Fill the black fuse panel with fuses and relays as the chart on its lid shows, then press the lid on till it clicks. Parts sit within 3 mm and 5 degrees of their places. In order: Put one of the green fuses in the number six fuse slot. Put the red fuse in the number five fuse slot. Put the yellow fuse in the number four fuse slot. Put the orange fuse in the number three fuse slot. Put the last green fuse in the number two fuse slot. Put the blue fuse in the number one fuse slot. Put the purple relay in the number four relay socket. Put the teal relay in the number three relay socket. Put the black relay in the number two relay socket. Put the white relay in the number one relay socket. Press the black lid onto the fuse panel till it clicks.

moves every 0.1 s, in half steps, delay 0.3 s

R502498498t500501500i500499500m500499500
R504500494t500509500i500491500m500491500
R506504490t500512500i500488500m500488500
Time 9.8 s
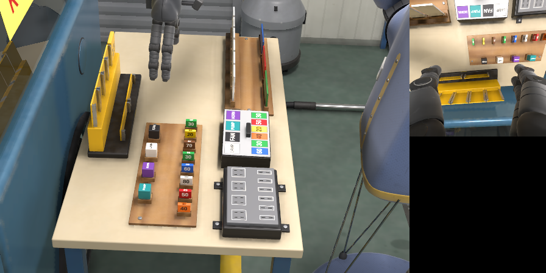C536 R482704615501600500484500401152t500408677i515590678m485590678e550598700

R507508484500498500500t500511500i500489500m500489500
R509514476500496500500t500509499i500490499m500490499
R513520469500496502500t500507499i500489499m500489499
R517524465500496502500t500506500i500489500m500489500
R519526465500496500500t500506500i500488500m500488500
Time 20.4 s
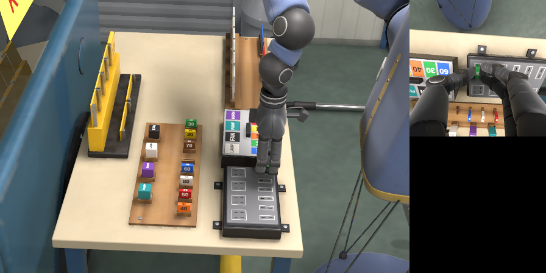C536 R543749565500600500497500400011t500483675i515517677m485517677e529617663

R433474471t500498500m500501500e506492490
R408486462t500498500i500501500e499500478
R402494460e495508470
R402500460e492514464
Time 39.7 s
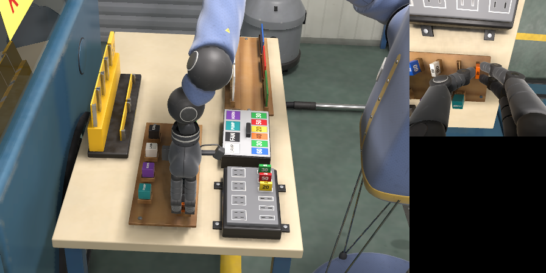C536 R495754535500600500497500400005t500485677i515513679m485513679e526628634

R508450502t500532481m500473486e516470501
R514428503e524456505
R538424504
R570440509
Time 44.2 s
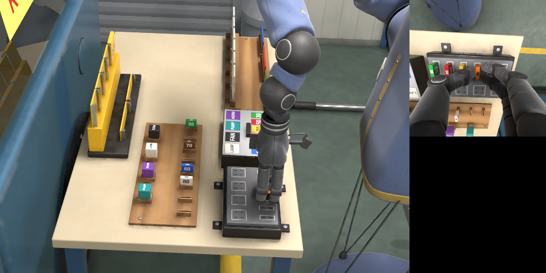C536 R542750541500600500495500400009t500485675i515517678m485517678e529620640

R502484502
R498472506
R495462514t500496501
R482462537
R463474568t500501501i500501500e501482578
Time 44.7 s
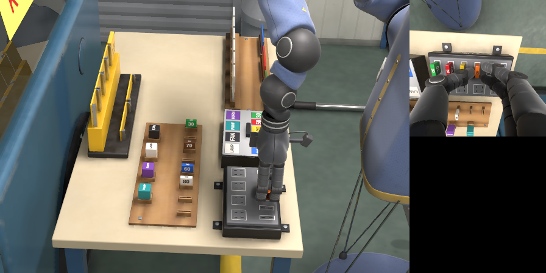C536 R542748541500600500495500400013t500482675i515517678m485517678e529619640

R450488590e498488594
R446494598e498494600
R446498596e500500598
R446498594e504500594
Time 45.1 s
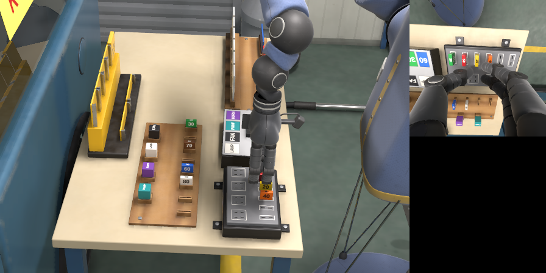C536 R537742551500600500495500400015t500480676i515517678m485517678e530615650

R446498594e508502590
R446496594e510502590
R446498594e512504586
R446498594e515502581
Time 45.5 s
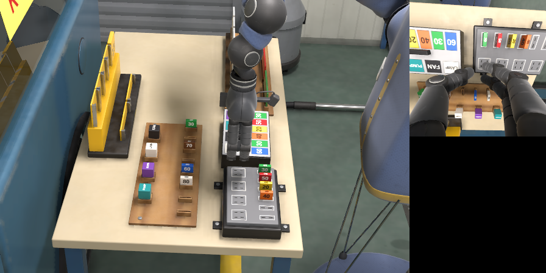C536 R525742571500600499496499400014t500481677i515518678m485517678e531615671

R446498594
R448496592502498502500
R448500594
R446502594e521508567
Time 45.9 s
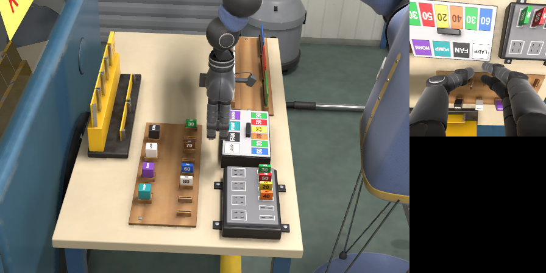C536 R513742592500600499496499400014t500481677i515518678m485517678e534615690

R453520582e510516554
R466548557e494530536
R479562533e481540517
R491554512e480534505
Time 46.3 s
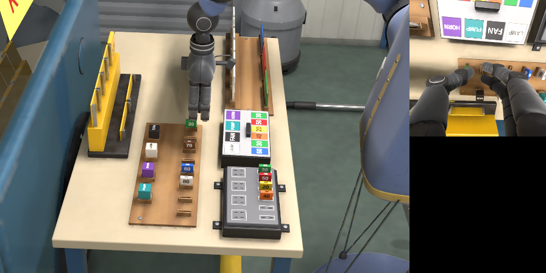C536 R502742612500600499496499400014t500481677i515518678m485517678e538617707

R500530502
R504510496
hold
R502498498500500500500
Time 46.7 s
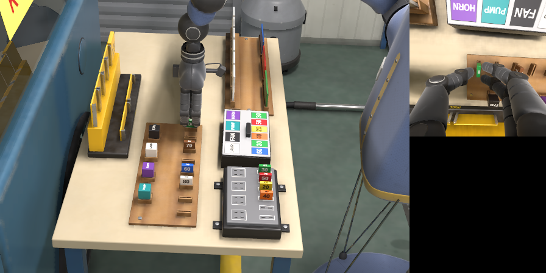C536 R498754619500600500496500400014t500481677i515518678m485517678e536623712

R502498498
Rt500505500i500495500m500494500
hold
R502498494t500505500i500495500m500494500
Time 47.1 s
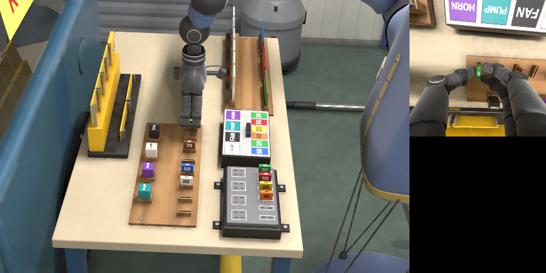C536 R498755619500600500496500400014t500481677i515518678m485517678e535624712

Ri500495500m500499500
R502488496t500506497i500495498m500494497
R502472498t500519491i500486494m500484493
R504450494t500530483i500477488m500475488
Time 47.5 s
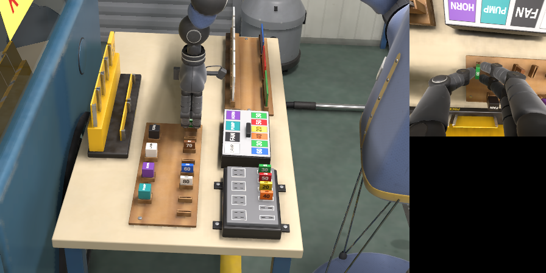C536 R498755618500600500496500400007t500485677i515514679m485513679e535624711

R509426486t500533480i500474486m500473486e526460497
R520424463t500532481e521456477
R535442432e504468454
R546470410t500531482e487482436
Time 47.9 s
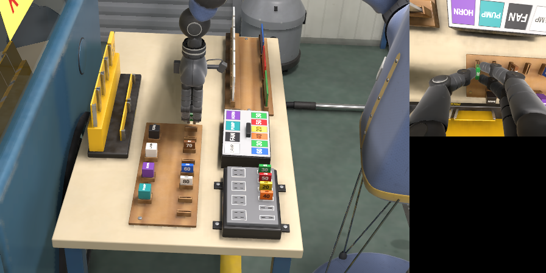C536 R499748618500600500496500400003t500487676i515512678m485512678e537621712

R550488400e479492429
R554496398e477498425
R554500400e477502423
R554500400e479504421
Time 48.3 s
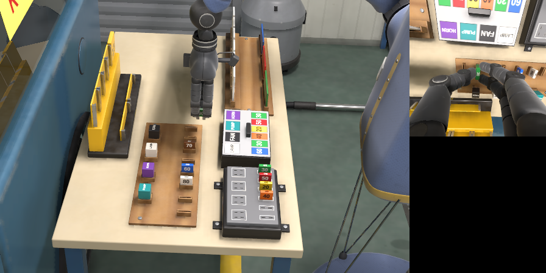C536 R506738603500600500496500400002t500487675i515512678m485512678e539613703

R554498400e481504419
R554498400e484504417
R554498398e486504413
R554500398e488506412
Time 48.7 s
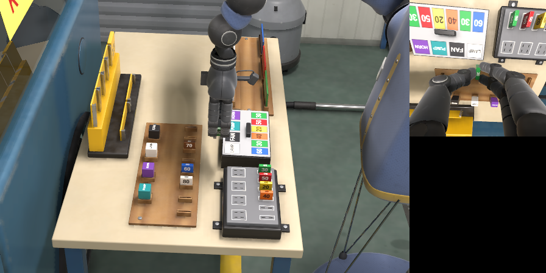C536 R517738583500600501496501400002t500487675i515512678m485512678e535612685

R554500400e492506410
R554500400e496508410
R552498400e500508410
R552504400e502512408
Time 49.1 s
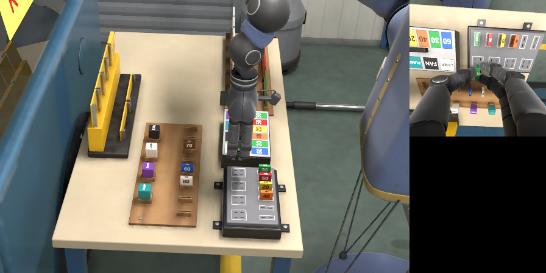C536 R528737561500600501496501400002t500487675i515512678m485512678e532612666

R552512402e502516408
R543524422e499522424
R524538457e490528456
R507534486e485526485
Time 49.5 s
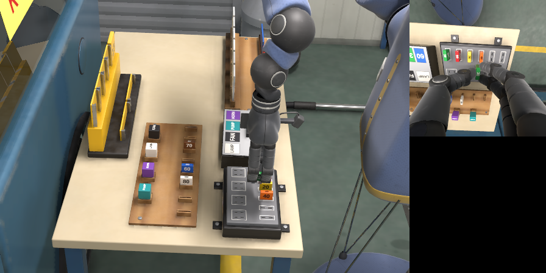C536 R538738541500600501496501400002t500487675i515512678m485512678e533613645

R502518500e490514500
hold
hold
R502496500
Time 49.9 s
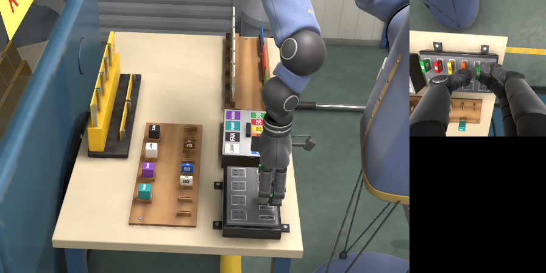C536 R542745532500600501496501400002t500487675i515512678m485512678e532618633

hold
hold
R500500500500498500500
R502504502500496500500
R502508502
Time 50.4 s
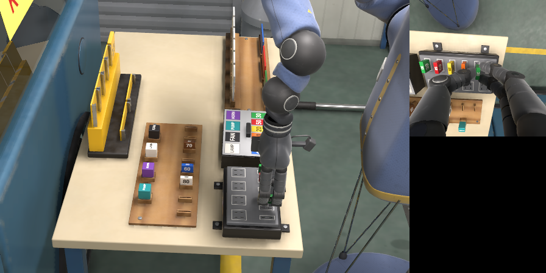C536 R542745532500600500496500400002t500487675i515512678m485512678e532618633

R502510500
R502512500
R502514502
R502518502
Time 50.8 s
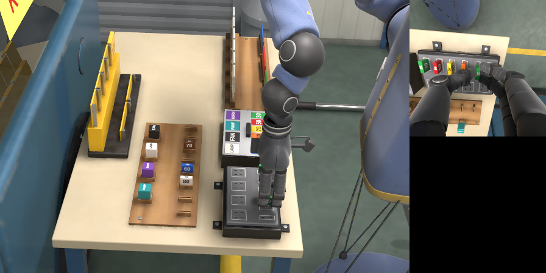C536 R542746533500600500498500400002t500487675i515512678m485512678e531618633

R502522502
R502526502
R502528500
R502524500
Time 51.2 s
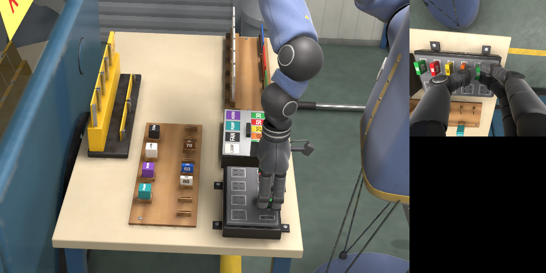C536 R542749533500600500498500400002t500487675i515512677m485511678e530620633

R502522500
R502510500
R502498500
R502496500
R502496500
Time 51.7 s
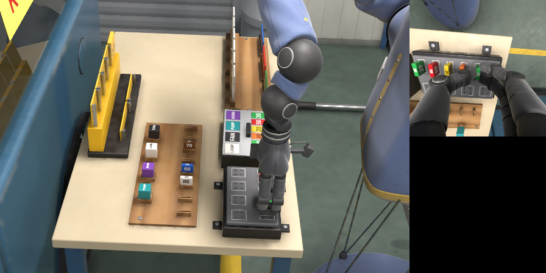C536 R542750533500600500498500400002t500488675i515512677m485512677e530621633

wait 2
Rt500517492i500487494m500486494
Rt500500499i500499500m500499500
Rt500499500i500501500m500501500
Rt500497500i500502500m500502500
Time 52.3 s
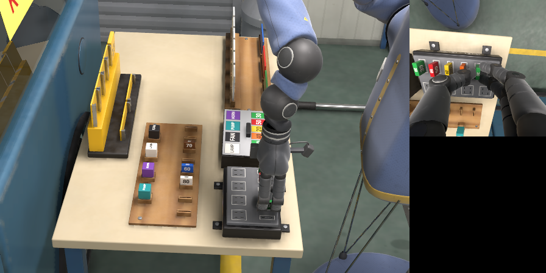C536 R542750533500600500498500400002t500487675i515512677m485512677e530621633

Ri500503500m500503500
hold
Rt500497500
hold
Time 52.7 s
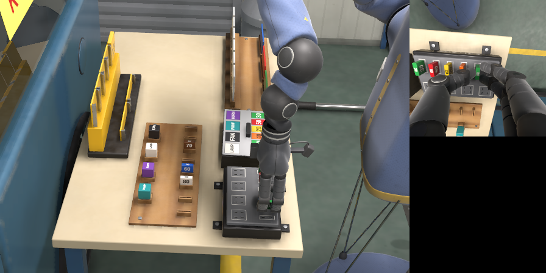C536 R542750533500600500498500400006t500485675i515514678m485514678e530621633

R502492502t500497500
R502484502t500497500e504490506
R498474504t500497501e509482512
R492464506
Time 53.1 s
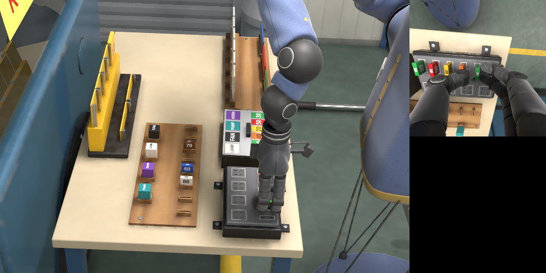C536 R542750533500600500498500400009t500485675i515516678m485516678e530621633

R475464521m500502500
R448472544i500501500
R429484561e493492568
R421492567i500502500e493496568
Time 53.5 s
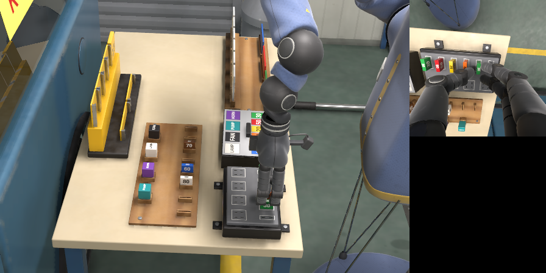C536 R541744534500600500498500400012t500481676i515516678m485516678e532618634

R421498565t500499501e493500564
R423498565e493502560
R423498563e494502558
R423498563500502500500e496502554
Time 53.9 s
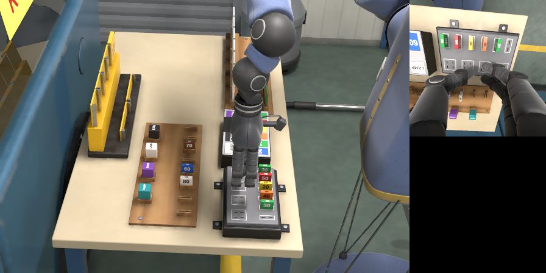C536 R526741546500600500498500400014t500481676i515517678m485518678e531615647

R423502563
R425506563502502502500
R436524555
R455550536
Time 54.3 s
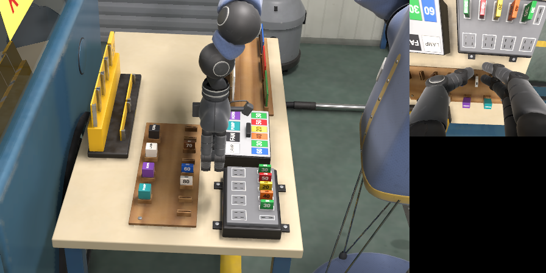C536 R509742560501600499497499400015t500480677i515518678m485518678e530616660

R477560517e478536505
R490548504e484526497
R500526498e490516496
R504510498e494510498
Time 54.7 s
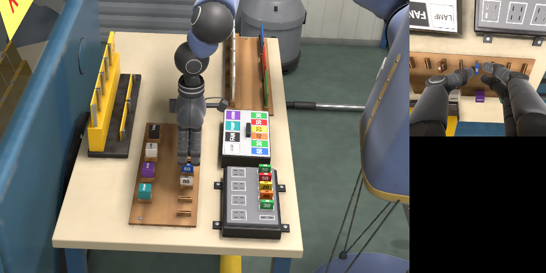C536 R497749570501600500497500400015t500480677i515518678m485518678e527620668

Re498504500
hold
hold
hold
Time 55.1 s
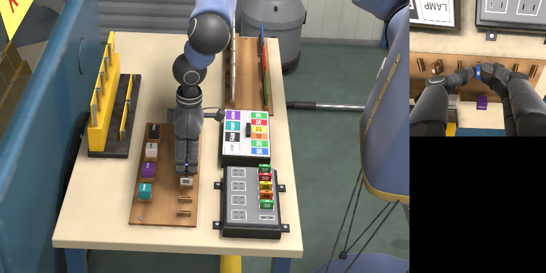C536 R497755571500600500497500400015t500480677i515518678m485518678e525623667

hold
R502498496
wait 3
Rt500505500i500496500m500495500
hold
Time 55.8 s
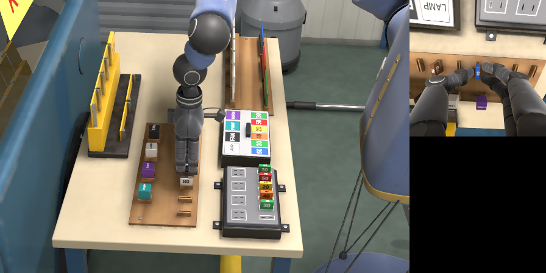C536 R497755570500600500497500400015t500480677i515518678m485518678e525623667

Rt500505500i500496500m500495500
Rt500505500i500496500m500495500
Rt500501500i500496500m500499500
Rt500507497i500496498m500494498
Rt500520490i500486494m500485493
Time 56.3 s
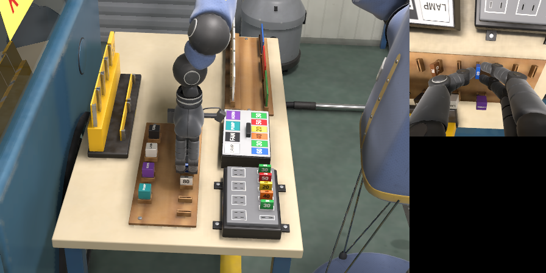C536 R497754570500600500497500400007t500485677i515515678m485514678e525623667

Rt500531482i500478489m500476488
R502490498t500533480i500475487m500473486
R502476498
R504454496m500473486
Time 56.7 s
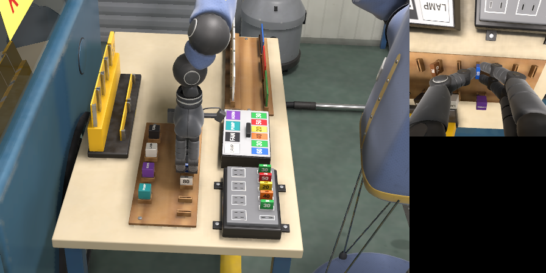C536 R497755570500600500497500400003t500487676i515513678m485512678e525623667

R508434492t500531482i500475488
R521428477e524462493
R544438456e521464475
R561460437e514478457
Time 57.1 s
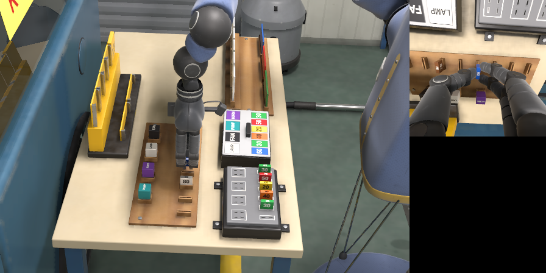C536 R497748570500600500497500400002t500488676i515513677m485512678e527621667

R571480427e506492448
R573496425e500502444
R575500425e500504442
R575500425e501506440
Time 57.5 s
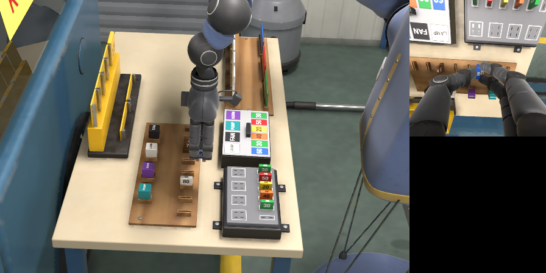C536 R506737561500600500497500400002t500488676i515513677m485512678e531613663

R575500425e503506438
R573498427e503506438
R575498425498500498500e505506436
R573504427e507510436
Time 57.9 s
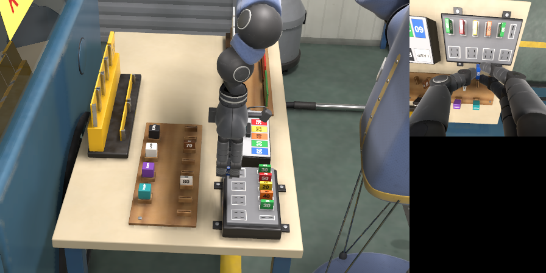C536 R521737545500600501497501400002t500488676i515513677m485512678e532613649

R571516431e505516432
R556528446
R531536471
R510532494
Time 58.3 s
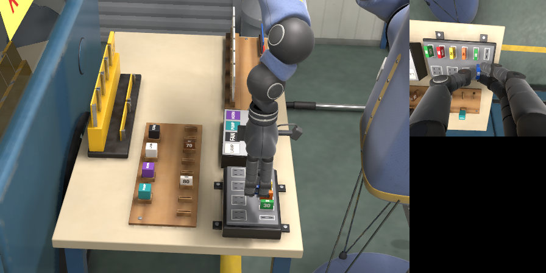C536 R536738530500600500497500400002t500488676i515513677m485512678e534614635

hold
hold
hold
hold
